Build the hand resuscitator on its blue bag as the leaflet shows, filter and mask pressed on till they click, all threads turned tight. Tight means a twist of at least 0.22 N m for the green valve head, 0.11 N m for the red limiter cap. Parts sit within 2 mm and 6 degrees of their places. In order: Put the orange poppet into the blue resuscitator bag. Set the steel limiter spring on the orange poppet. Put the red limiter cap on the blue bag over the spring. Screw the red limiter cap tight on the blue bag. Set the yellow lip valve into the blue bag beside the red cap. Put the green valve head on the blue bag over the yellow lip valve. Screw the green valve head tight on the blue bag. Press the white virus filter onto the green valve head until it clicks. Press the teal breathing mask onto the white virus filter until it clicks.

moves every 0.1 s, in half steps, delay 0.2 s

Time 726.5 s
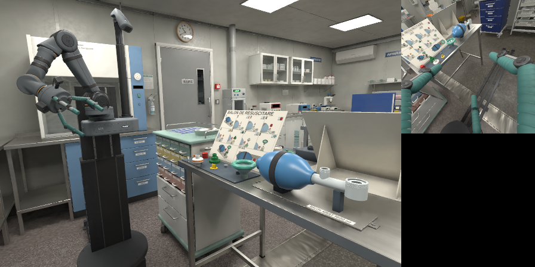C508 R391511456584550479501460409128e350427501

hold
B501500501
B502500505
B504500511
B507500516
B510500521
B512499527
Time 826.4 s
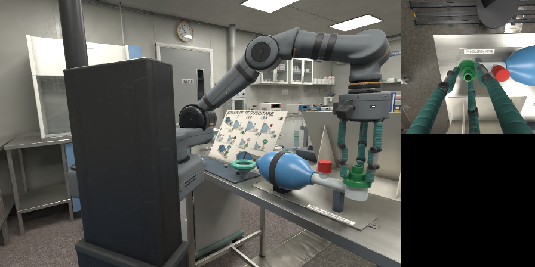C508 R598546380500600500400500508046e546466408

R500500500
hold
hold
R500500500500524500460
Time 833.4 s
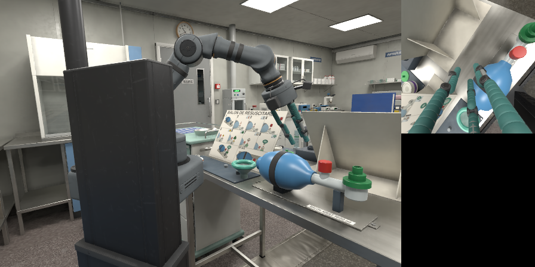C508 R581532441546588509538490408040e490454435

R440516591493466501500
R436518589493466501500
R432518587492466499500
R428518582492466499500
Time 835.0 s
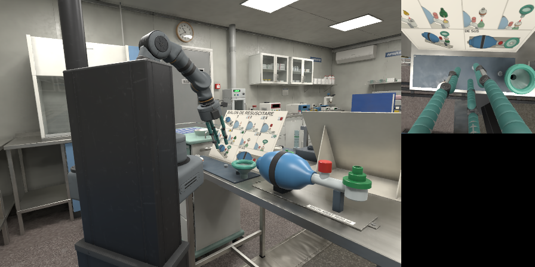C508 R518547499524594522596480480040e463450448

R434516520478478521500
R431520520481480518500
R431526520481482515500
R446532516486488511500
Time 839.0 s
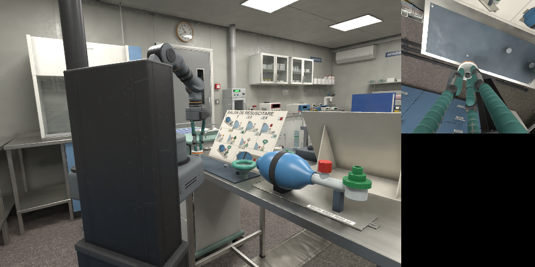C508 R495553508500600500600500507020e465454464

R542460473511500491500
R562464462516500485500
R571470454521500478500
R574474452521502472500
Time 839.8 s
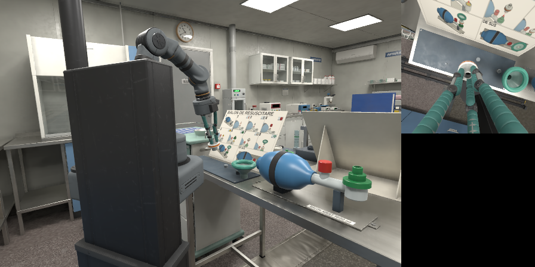C508 R517541493525594522596474503020e458446441

R585476430491502486500
R584476429488504492500
R581474426489504493500
R577476421489504493500
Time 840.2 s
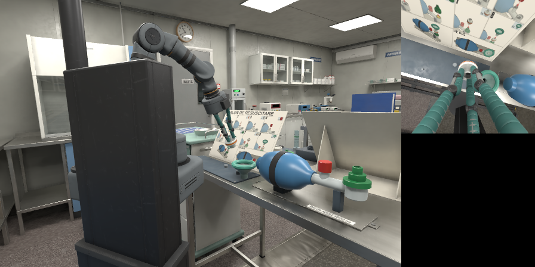C508 R535536478537591520592462503020e461445438

R575478421488502495500
R573476419486502496500
R572478418486504496500
R570478415488504495500
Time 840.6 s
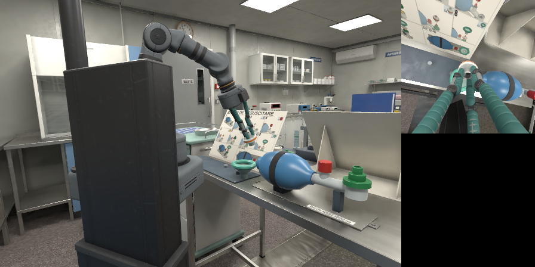C508 R552531461540591512591459504020e469446439

R567478411489504496500
R564478411487504497500
R563482410486502499500
R560484409486502499500
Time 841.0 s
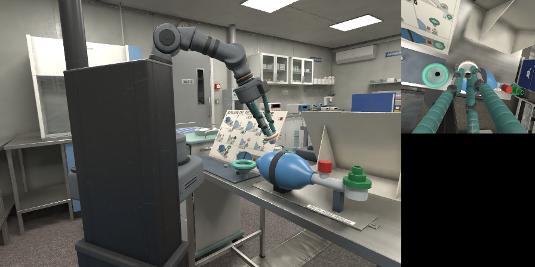C508 R566526443542590503590457506020e479447438

R558484406489504499500
R556488405490504500500
R554492404491502505500
R549496403493502514500
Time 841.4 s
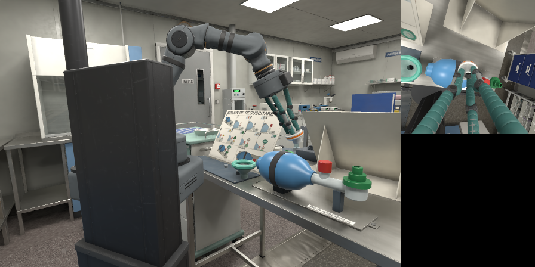C508 R580522420542590493591458508020e492450436

R543498410496502524500
R538502417503500532500
R533506421508500535500
R531510421511502535500
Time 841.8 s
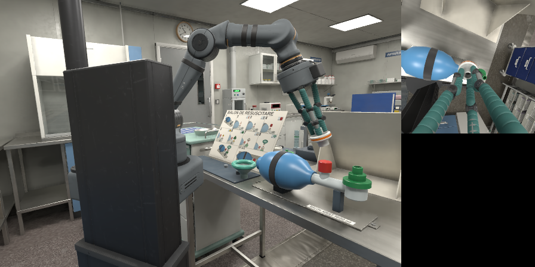C508 R589521403529595490595471508020e515456429

R529514422511502530500
R527520426510500525500
R520524442508500516500
R512526464
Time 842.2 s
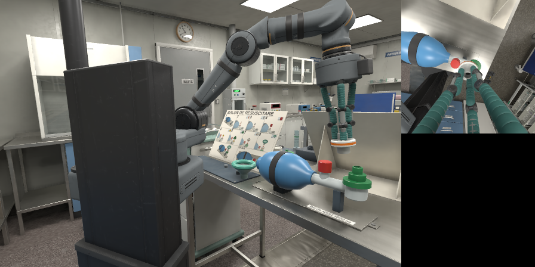C508 R595524386505600497600495506020e542462412

R503516485
R500504497499500498500
hold
hold
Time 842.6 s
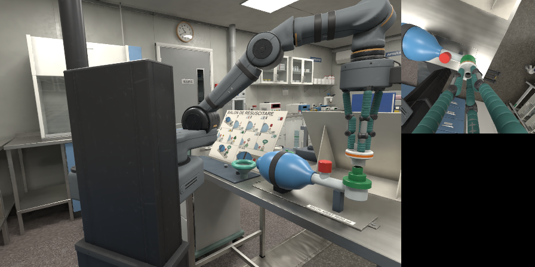C508 R598528380500600500600500506020e547465407

hold
hold
hold
R500504500
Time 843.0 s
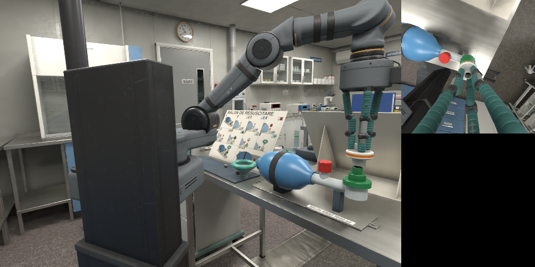C508 R598528380500600500600500506020e547465407

R499508498
R497508500
R498508501
R501510502
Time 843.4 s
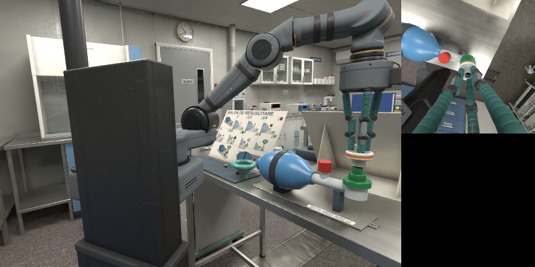C508 R598529379500600500600500506020e546465407

R501510502
R500510500
R499510498
R500510500
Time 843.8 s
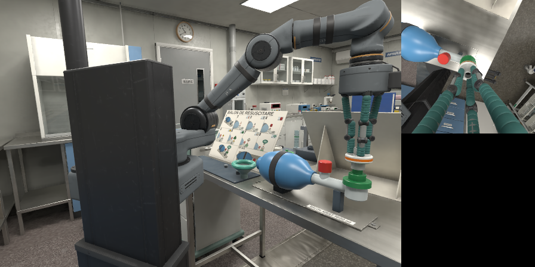C508 R598531380500600500600500506020e546466408

R500508500
R500510500
R500510500
R500510500
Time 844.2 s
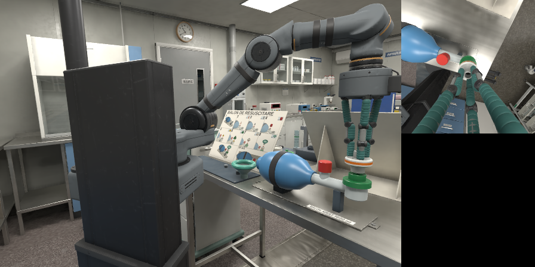C508 R598533380500600500600500506020e546467408

R500512500
R500514500
R500516500
R502518499
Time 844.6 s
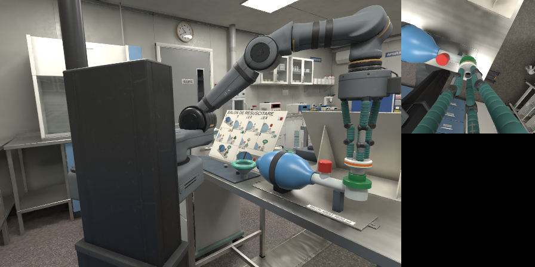C508 R597533380501600500600499507020e546467408

R502522499
hold
R502526499
hold
R502528499
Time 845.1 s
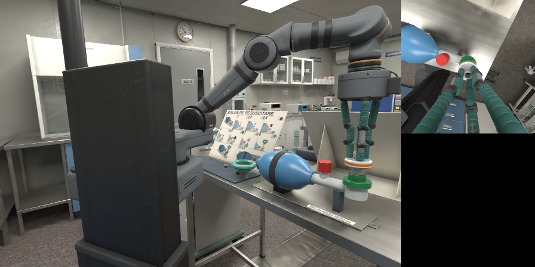C508 R597534380501600500600499507020e546467408

R500530500
R500532500
R503502500
hold
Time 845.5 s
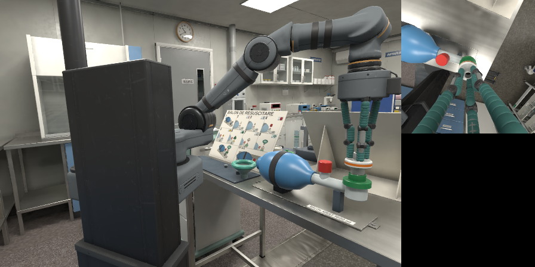C508 R598534380501600500600499507020e546467408

R502502499
hold
hold
hold
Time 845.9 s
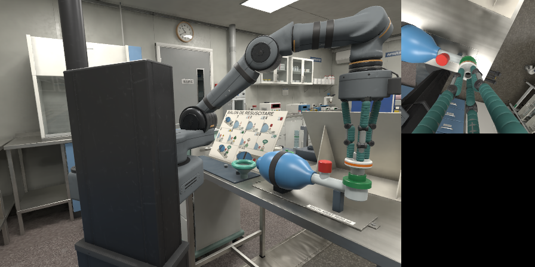C508 R598534380500600500600500507020e546467408

R500500500
R500496500
hold
hold
hold
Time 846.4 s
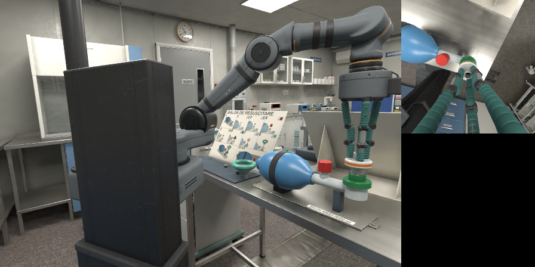C508 R598534380500600500600500507020e546467408

hold
hold
R500500500
hold
hold
hold
R500500500500500500516
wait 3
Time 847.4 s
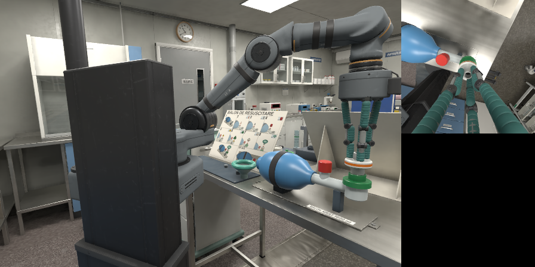C508 R598534380500600500600500507031e546467408

hold
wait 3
R500478500
R495456504
R482450525498500494500
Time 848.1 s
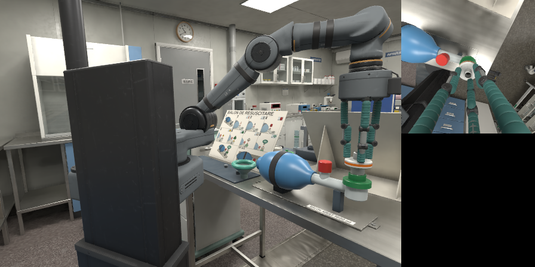C508 R598533380500600500600500507036e546466408

R465456552494500487540
R453468572490500475540e385450584
R450484577487500469540e356450590
R453496572489500465540
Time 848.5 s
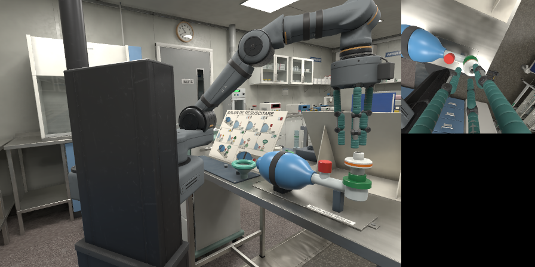C508 R592523389511599496599490507043e531458418

R455502568492500465540
R448508576496498467540
R445514584500498474540
R441522589503498485540
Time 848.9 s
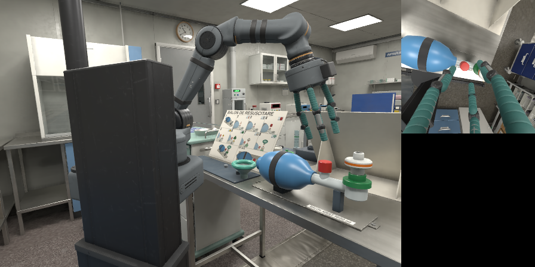C508 R583523403533594490594467508073e500450432

R439530589506498495536
R440534588510498502500
R440536588511496504500
R440538588511496507500
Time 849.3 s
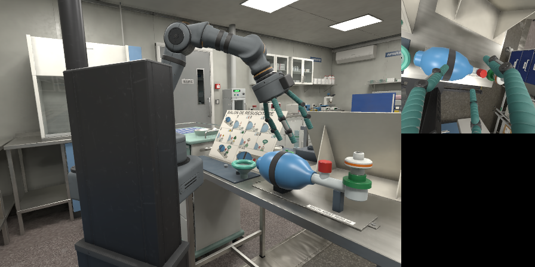C508 R568529424543590495590457507113e481446437

R439538586509498511500
R442540581508498522500
R444540574507498533500
R451542566503500539500
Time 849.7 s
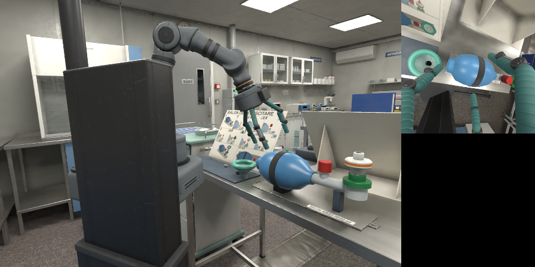C508 R557536440538592501592462506122e475445440

R454546561499498540500
R459556554498498535500
R466562544497500528500
R479558525500500518500
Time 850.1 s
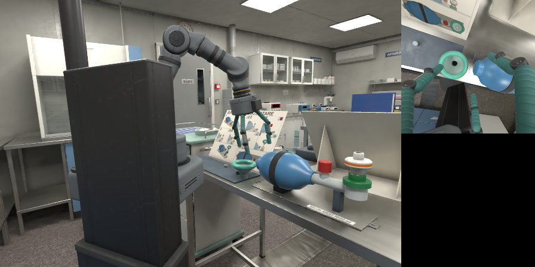C508 R546546454512599501599488506122e486448446

R490546510500500510500
R497526503
hold
hold
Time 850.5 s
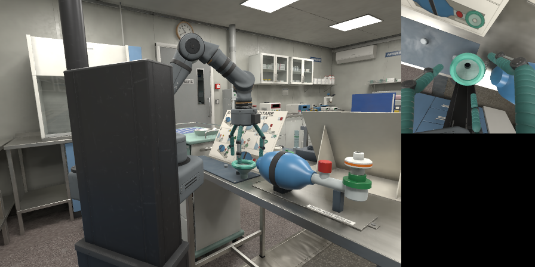C508 R542558459499600500600501506122e494452449

hold
R499508498
R496518498499500498500
R497522500e500512500
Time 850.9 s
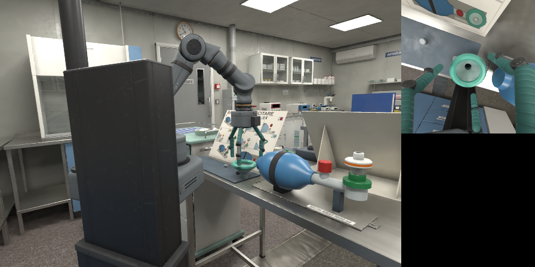C508 R542558459500600500600500506122e494452449

R498520501
R500516500
R502510499
R500504500
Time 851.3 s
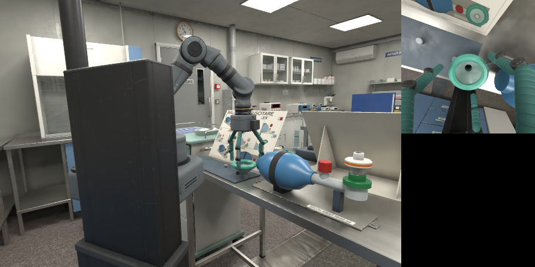C508 R542562459500600500600500506122e495454449

hold
R500500500
R502500499500500500464
hold
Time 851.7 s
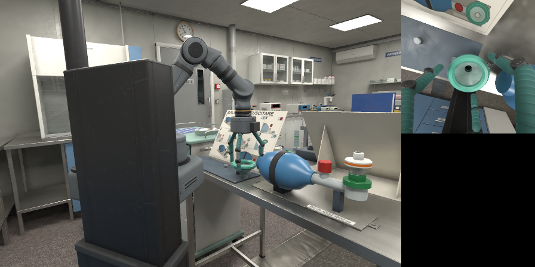C508 R542563459500600500600500506122e495455449

R500500500
hold
hold
hold
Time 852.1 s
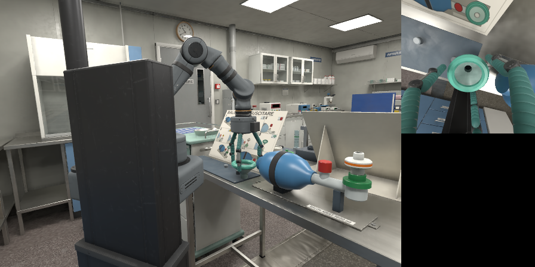C508 R542563459500600500600500506102e495455449

hold
hold
R500498500
R500490500
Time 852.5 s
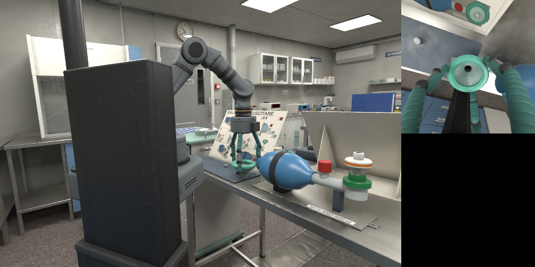C508 R542563459500600500600500506098e495455449

R500476500
R500462500
R500456500
R500464500
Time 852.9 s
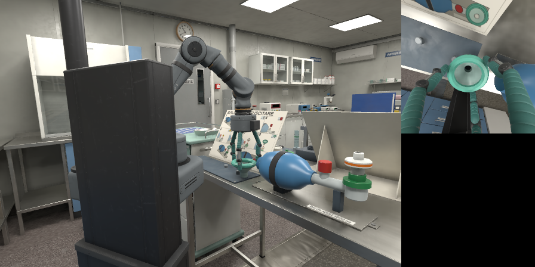C508 R542559459500600500600500506098e493453448

R500476500
R500488500
hold
hold
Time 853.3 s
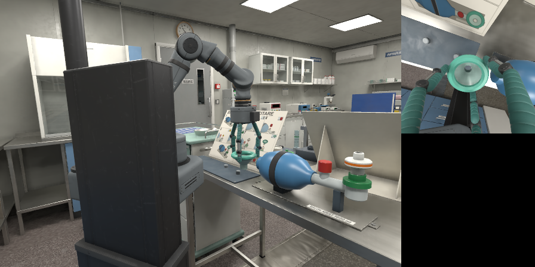C508 R542552459500600500600500506098e491451448

hold
R502480499500500497500
R505458496501500494500
R511436488503500487500
R518424478505500478500
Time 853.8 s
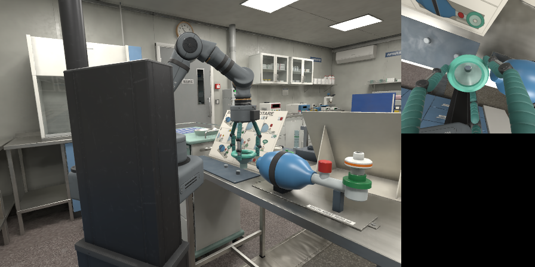C508 R542549459502600500600498506098e488449447

R528426464504500471500
R537434454502500465500
R547444444498500463500
R552452434496502467500
